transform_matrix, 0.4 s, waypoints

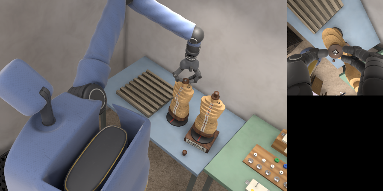R -167 -914 356, 0 0 -100, -86 -50 0, 36, tips 0 -30 159, 15 29 160, -15 28 160. Base. Camera -451 440 1645, 26 -63 -73, -90 -44 7
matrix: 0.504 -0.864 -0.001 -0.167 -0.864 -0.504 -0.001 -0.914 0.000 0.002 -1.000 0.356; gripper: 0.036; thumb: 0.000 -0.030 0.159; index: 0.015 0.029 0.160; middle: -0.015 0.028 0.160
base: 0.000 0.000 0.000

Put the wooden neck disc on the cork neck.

matrix: 0.504 -0.864 -0.002 -0.167 -0.864 -0.504 -0.002 -0.914 0.001 0.003 -1.000 0.356; gripper: 0.041; thumb: 0.000 -0.033 0.159; index: 0.015 0.032 0.161; middle: -0.015 0.031 0.160
